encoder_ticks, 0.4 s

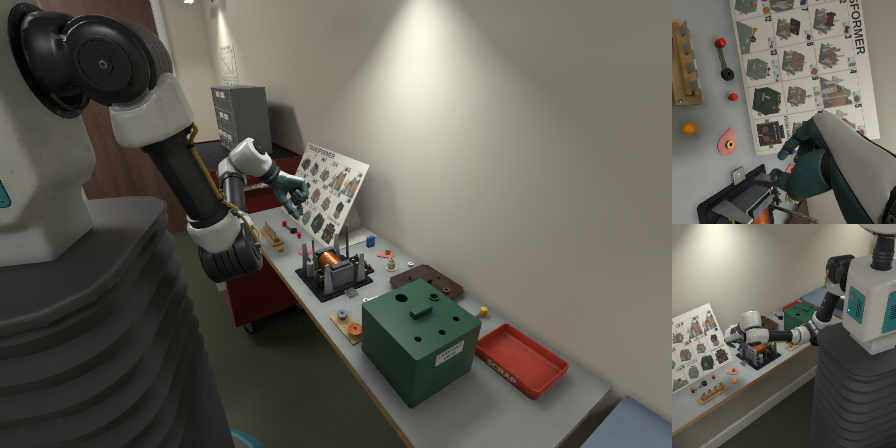R joints 2 14 109 -24 -94 21, 374 -406 952, -30 -33 -90, 82 -56 -7, 5, tips 15 33 124, 16 61 125, 6 43 74, -10 40 66, -21 39 60. Torso joints 455. Base. Camera -483 -367 1333, 88 -16 -44, -19 -98 -3
2075,2203,3283,1775,980,2285,5,15,33,124,16,61,125,6,43,74,-10,40,66,-21,39,60,455,0,0,2048

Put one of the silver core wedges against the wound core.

2133,2146,3191,1720,993,2370,5,15,33,124,15,62,125,7,43,74,-10,40,66,-21,39,59,455,0,0,2048
